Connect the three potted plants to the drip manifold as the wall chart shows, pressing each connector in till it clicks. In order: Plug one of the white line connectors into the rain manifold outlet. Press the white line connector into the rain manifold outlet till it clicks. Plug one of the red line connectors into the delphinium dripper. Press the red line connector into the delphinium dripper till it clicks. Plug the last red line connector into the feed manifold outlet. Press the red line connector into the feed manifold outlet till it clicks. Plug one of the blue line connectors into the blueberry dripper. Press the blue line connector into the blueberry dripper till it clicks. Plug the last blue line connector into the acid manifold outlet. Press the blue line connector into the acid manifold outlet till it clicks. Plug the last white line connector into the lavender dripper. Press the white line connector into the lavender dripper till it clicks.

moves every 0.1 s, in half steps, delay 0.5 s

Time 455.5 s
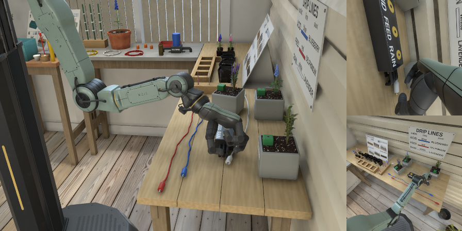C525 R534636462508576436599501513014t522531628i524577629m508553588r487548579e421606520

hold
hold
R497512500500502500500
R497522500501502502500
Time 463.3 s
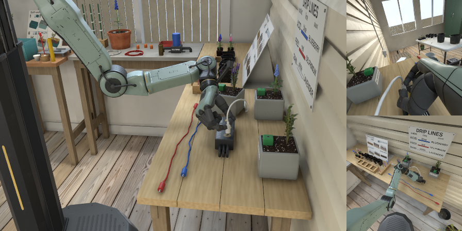C525 R536628488553568449431499428002t523541628i524570632m508554576r487551567e439599534

R499506498t502520489i504481488r500501500
Rt502522488i505479487
Rt502523487i505478486
hold
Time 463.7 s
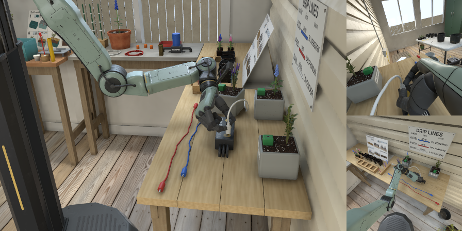C525 R536629488553568449431499428002t524541628i525570631m508554575r487551567e439599534

hold
R500502500
R500498500t501521488i504479487
R500494500
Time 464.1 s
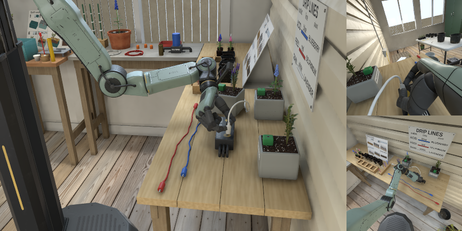C525 R536629488553568449431499427002t524541628i524569631m508554575r487552567e439599534

R499490498t501519490i504482488
Rt500514492i502485490m500501499r500500499
R500498500t500510495i502489493m500501498r499501498
Rt500508496i502491494m500500499r500500499
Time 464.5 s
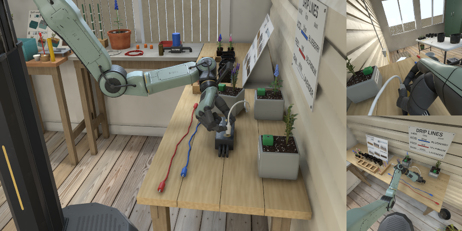C525 R536629488553568449431499428001t524541629i524569632m508554575r487552567e439599534

hold
Rm500500501r500499501
hold
hold
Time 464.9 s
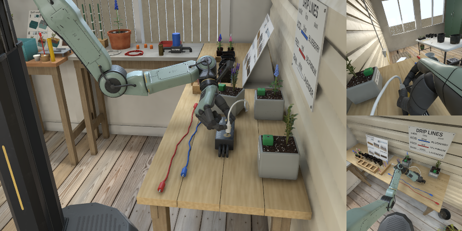C525 R536628488553568449431499428002t523541629i524569632m508554575r487552567e439599534

R498500501502500496500
R497500502504500492500
R497500502504500492500
R497498502504500492500
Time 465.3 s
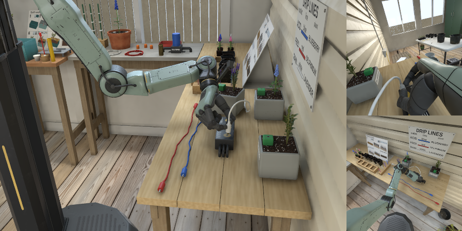C525 R536628488553568449431499428002t523541629i524569631m508554574r486552566e439599534

R497500502502500493500
hold
R498504501
R500508500
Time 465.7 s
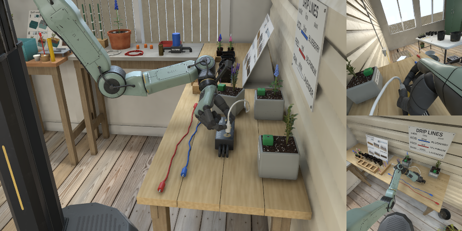C525 R536628488555567450431503428002t523541629i524569631m508555575r486552567e438599534

R500512500
R500510500
Rt500506498i501494498m500500501
R500502500t500506498i501495499
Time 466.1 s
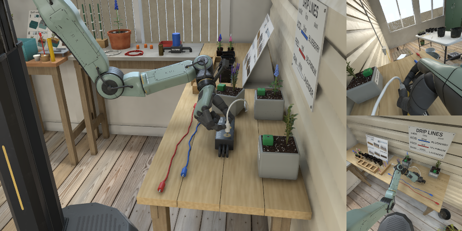C525 R535628489558565451431507428002t523541629i524569631m508555575r486552567e436600534

Rt499497503i499503504m500498515r500497513
Rt499500502i499500503
Rt500502502m500499511
Rt500504500
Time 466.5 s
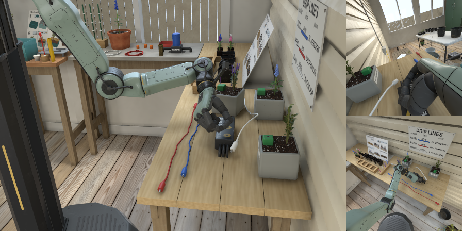C525 R535630489558565451431506428000t523547626i526562627m508555575r486552567e436600534

Rt501505498i501495497m500500499r501500500
Ri501495497m500500496r500500496
Rt500502499i500497499
Ri500498499m500500496r500500496
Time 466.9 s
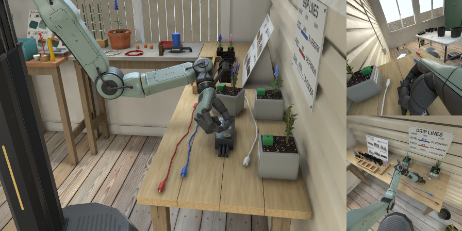C525 R535630489558566451431506428000t522546628i525564631m508552588r486548578e436600534

Rt500501499m500500496r500500497
Rr500501497
Ri501498499
Rt501500500i500499500
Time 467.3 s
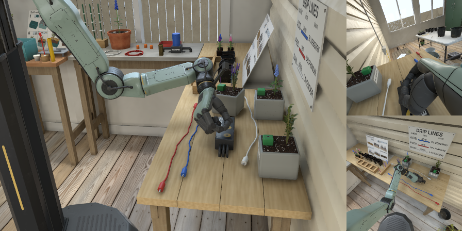C525 R535630489558566451431506428000t522548628i525563631m508552587r486549577e436600534

R500498500497494502500t501490509i498510509m500500502r500500502
R500494500494488505500t496474517i496526516m500501504r500499505
R497488500490480507500t500466518i495539517m500501505r500499506
R499484498487472512500t499473510m500500506r500499505
R496480495482466516500i498516503
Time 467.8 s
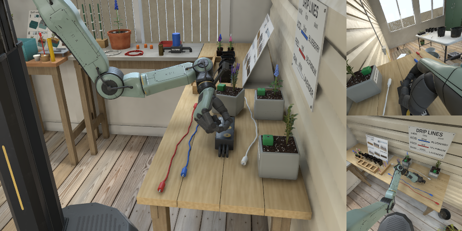C525 R535630489558566451431506428000t522547628i525563631m508552582r486549573e436600534

R496474495480462517500t499494501
R494470495479460518500t498497501
R492466493476460518500
R493466490476460518500
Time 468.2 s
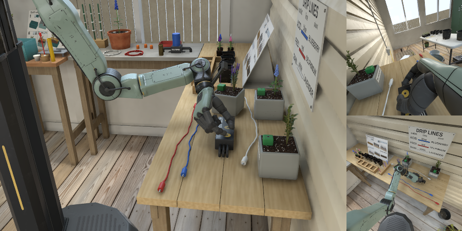C525 R535629489560566454438501422027t520524645i521588647m508553586r486549577e433602534

R493466490477460519500
R492466489478462521500
R492466489477462519500
R492464489477462519500
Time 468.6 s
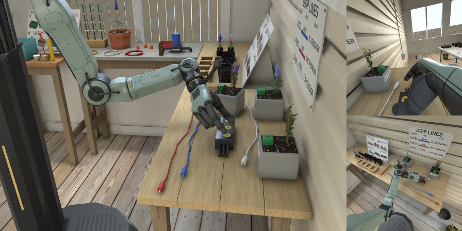C525 R535623488562568462464482409050t520509649i519604650m508552590r486548580e422606533

R492466489478464521500
R489470485478464521500
R487476482478464521500
R485492479479466523500
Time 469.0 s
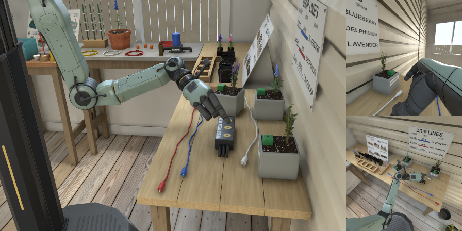C525 R533616486562572468496463407051t519508649i519604650m508552590r486548580e412608531

R486506478479466523500
R491518481479466523500
R495524484479466523500
R501528484479466523500
